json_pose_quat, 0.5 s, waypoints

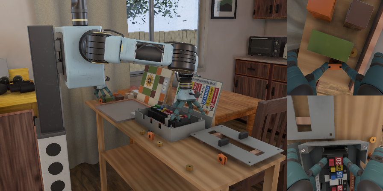R 478 -148 88, -6 -15 -99, -99 -10 7, 112, tips 19 -92 115, 19 92 115, -19 27 131, -19 -27 131. L 272 557 28, 19 8 -98, 40 -92 0, 112, tips 19 92 115, 19 -91 116, -19 -22 130, -19 22 131. Base. Camera -147 -1078 497, 39 88 -26, 91 -41 -2
{"right": {"position": [0.478, -0.148, 0.088], "rotation": [0.074, 0.742, -0.666, 0.028], "gripper": 0.112, "thumb": [0.019, -0.092, 0.115], "index": [0.019, 0.092, 0.115], "middle": [-0.019, 0.027, 0.131], "ring": [-0.019, -0.027, 0.131]}, "left": {"position": [0.272, 0.557, 0.028], "rotation": [0.021, -0.973, -0.205, -0.104], "gripper": 0.112, "thumb": [0.019, 0.092, 0.115], "index": [0.019, -0.091, 0.116], "middle": [-0.019, -0.022, 0.130], "ring": [-0.019, 0.022, 0.131]}, "base": [0.000, 0.000, 0.000]}

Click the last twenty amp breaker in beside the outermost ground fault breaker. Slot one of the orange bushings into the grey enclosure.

{"right": {"position": [0.477, -0.149, 0.076], "rotation": [0.045, 0.740, -0.669, 0.052], "middle": [-0.019, 0.009, 0.126], "ring": [-0.019, -0.010, 0.126]}, "left": {"thumb": [0.019, 0.092, 0.116], "index": [0.019, -0.092, 0.115], "middle": [-0.019, -0.004, 0.125], "ring": [-0.019, 0.004, 0.125]}}
